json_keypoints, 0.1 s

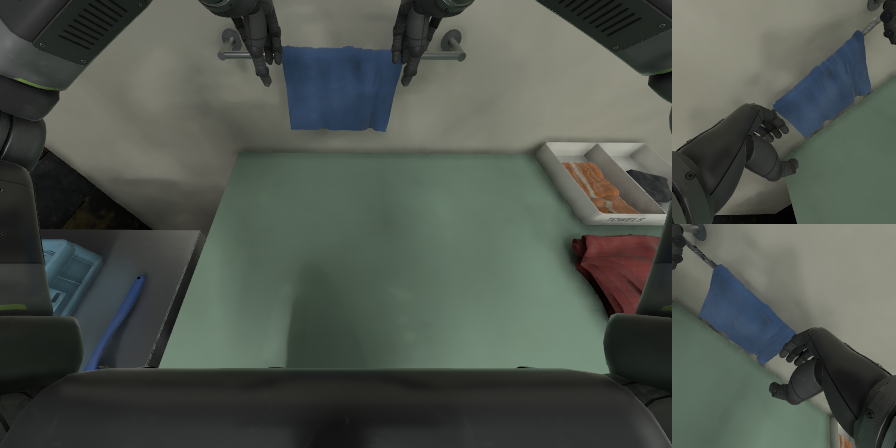R 539 -119 393, 18 1 -98, 98 10 18, 43, tips 15 18 125, 21 76 125, 4 76 125, -12 77 122, -27 79 109. L 540 118 392, 17 -2 -98, -98 11 -17, 44, tips 15 -18 124, 21 -76 125, 4 -76 125, -13 -76 122, -27 -79 109. Base. Head 0 54. Camera 84 0 573, 55 0 -84, 0 -100 0
{"right": {"points": [517.7, -120.4, 510.9, 508.3, -122.5, 387.2, 570.3, -116.3, 398.6], "thumb": [15.1, 17.8, 124.6], "index": [20.8, 76.3, 125.4], "middle": [4.2, 76.1, 125.2], "ring": [-12.3, 76.6, 121.5], "little": [-27.2, 78.6, 109.1]}, "left": {"points": [519.0, 120.1, 510.2, 508.7, 121.8, 386.5, 570.9, 114.6, 397.5], "thumb": [14.5, -17.6, 124.3], "index": [21.1, -76.1, 125.5], "middle": [4.0, -76.2, 125.5], "ring": [-12.6, -76.3, 122.0], "little": [-27.4, -78.6, 109.1]}, "base": [0.0, 0.0, 0.000], "head": [0.000, 0.951]}

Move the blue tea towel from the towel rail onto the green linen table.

{"right": {"points": [520.1, -121.2, 511.2, 510.6, -123.2, 387.5, 572.8, -117.0, 398.9], "thumb": [15.3, 17.6, 124.7], "index": [20.7, 76.3, 125.3], "ring": [-12.2, 76.7, 121.5], "little": [-27.2, 78.8, 109.1]}, "left": {"points": [521.5, 119.4, 510.5, 511.0, 121.2, 386.8, 573.5, 114.0, 397.8], "thumb": [14.6, -17.3, 124.3], "index": [21.1, -76.2, 125.5], "ring": [-12.6, -76.5, 122.0], "little": [-27.4, -78.8, 109.1]}, "base": [0.0, -0.1, 0.000], "head": [-0.001, 0.950]}
